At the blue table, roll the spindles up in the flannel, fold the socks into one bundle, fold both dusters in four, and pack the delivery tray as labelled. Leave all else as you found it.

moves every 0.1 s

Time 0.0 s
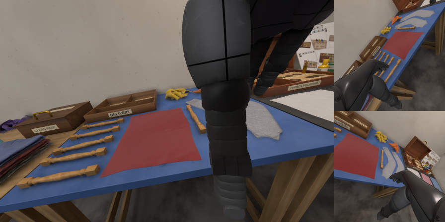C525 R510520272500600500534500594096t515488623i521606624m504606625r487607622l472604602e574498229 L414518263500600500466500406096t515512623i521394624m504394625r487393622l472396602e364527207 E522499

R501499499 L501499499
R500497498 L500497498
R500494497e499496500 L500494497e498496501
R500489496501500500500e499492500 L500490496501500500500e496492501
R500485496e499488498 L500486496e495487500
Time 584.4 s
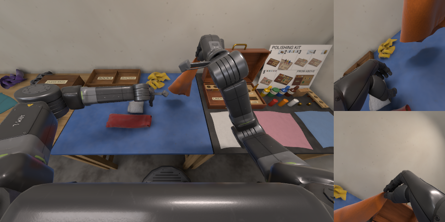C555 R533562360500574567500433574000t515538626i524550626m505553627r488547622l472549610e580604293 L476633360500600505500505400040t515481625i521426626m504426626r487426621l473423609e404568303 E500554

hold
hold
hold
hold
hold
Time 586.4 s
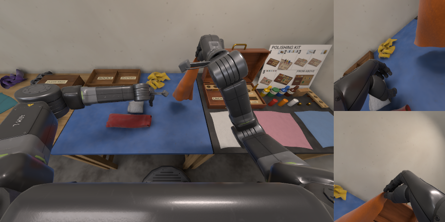C555 R533562361500574567500433574000t515538626i524550626m505553627r488547622l472549610e580604292 L476633360500600505500505400040t515481625i521426626m504426626r487426621l473423609e404568303 E500554

hold
hold
hold
hold
hold
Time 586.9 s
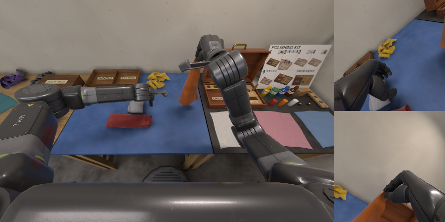C555 R533562361500574567500433574000t515538626i524550626m505553627r488547622l472549610e580604292 L476633360500600505500505400040t515481625i521426626m504426626r487426621l473423609e404568303 E500554

hold
hold
hold
hold
hold
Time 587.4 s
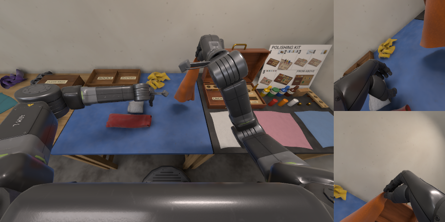C555 R533562361500574567500433574000t515538626i524550626m505553627r488547622l472549610e580604292 L476633360500600505500505400040t515481625i521426626m504426626r487426621l473423609e404568303 E500554

hold
hold
hold
hold
hold
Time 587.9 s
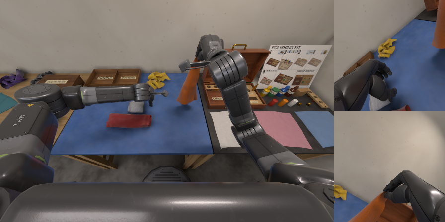C555 R533562361500574567500433574000t515538626i524550626m505553627r488547622l472549610e580604292 L476633360500600505500505400040t515481625i521426626m504426626r487426621l473423609e404568303 E500554

hold
hold
hold
hold
hold
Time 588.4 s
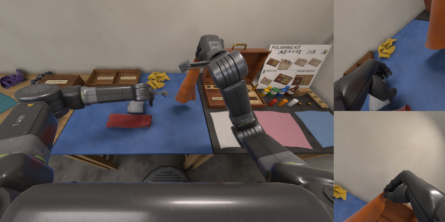C555 R533562361500574567500433574000t515538626i524550626m505553627r488547622l472549610e580604292 L476633360500600505500505400040t515481625i521426626m504426626r487426621l473423609e404568303 E500554

hold
hold
hold
hold
hold
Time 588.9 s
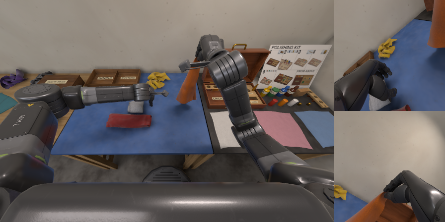C555 R533562361500574567500433574000t515538626i524550626m505553627r488547622l472549610e580604292 L476633360500600505500505400040t515481625i521426626m504426626r487426621l473423609e404568303 E500554

hold
hold
hold
hold
hold
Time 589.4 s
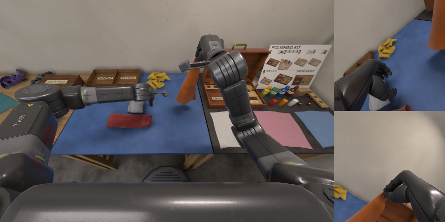C555 R533562361500574567500433574000t515538626i524550626m505553627r488547622l472549610e580604292 L476633360500600505500505400040t515481625i521426626m504426626r487426621l473423609e404568303 E500554

hold
hold
hold
hold
hold
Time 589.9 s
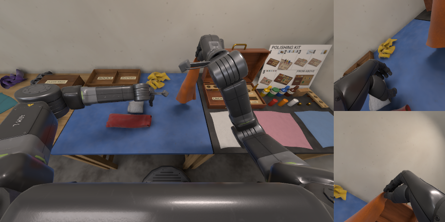C555 R533562361500574567500433574000t515538626i524550626m505553627r488547622l472549610e580604292 L476633360500600505500505400040t515481625i521426626m504426626r487426621l473423609e404568303 E500554

hold
hold
hold
hold
hold
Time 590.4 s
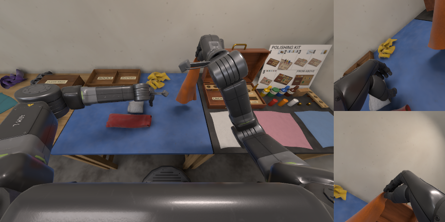C555 R533562361500574567500433574000t515538626i524550626m505553627r488547622l472549610e580604292 L476633360500600505500505400040t515481625i521426626m504426626r487426621l473423609e404568303 E500554

hold
hold
hold
hold
hold
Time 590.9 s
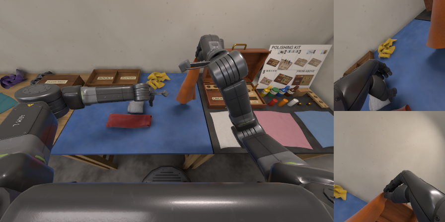C555 R533562361500574567500433574000t515538626i524550626m505553627r488547622l472549610e580604292 L476633360500600505500505400040t515481625i521426626m504426626r487426621l473423609e404568303 E500554

hold
hold
hold
hold
hold
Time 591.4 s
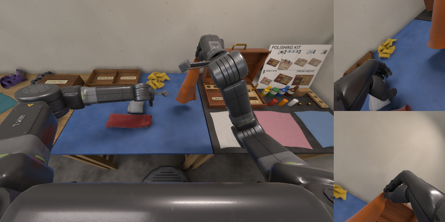C555 R533562361500574567500433574000t515538626i524550626m505553627r488547622l472549610e580604292 L476633360500600505500505400040t515481625i521426626m504426626r487426621l473423609e404568303 E500554

hold
hold
hold
hold
hold
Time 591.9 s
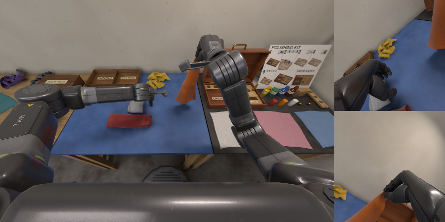C555 R533562361500574567500433574000t515538626i524550626m505553627r488547622l472549610e580604292 L476633360500600505500505400040t515481625i521426626m504426626r487426621l473423609e404568303 E500554

hold
hold
R500499499500499500500 L500498498
R500499499500494500500 L500496493502503500500
R500499499500488500500 L500494487504506499500
R500498499500484500500 L500494484505508499500
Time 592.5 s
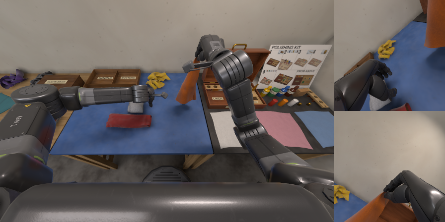C555 R533562361496574567495433574000t515538626i524550626m505553627r488547622l472549610e583604291 L476632358500600507498507400040t515481625i521426626m504426626r487426621l473423609e402568302 E500554

R500498499500484500500 L500494484505508499500
R500499500500484500500 L499494485505508499500
R499499500500484501500 L500495486504508499500
R499498500500484501500 L500495487504508499500
R500498500500484500500 L499494488505508499500
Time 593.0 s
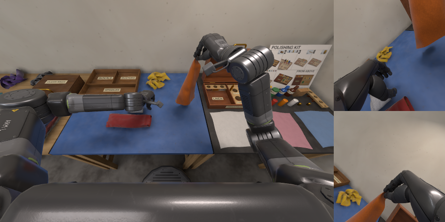C555 R532562361475574562472433569000t515538626i524550626m505553627r488547622l472549610e592602287 L476629351504599516482516403040t515481625i521426626m504426626r487426621l473423609e395568297 E500554

R500499500500484500500 L499494488505508499500
R499499500500485500500 L500494488505508499500e489496492
R498499500500484501500i496488495 L500494489505508499500
R499498500500484501500 L500494491504507499500
R499499500500484500500 L499495491504507499500
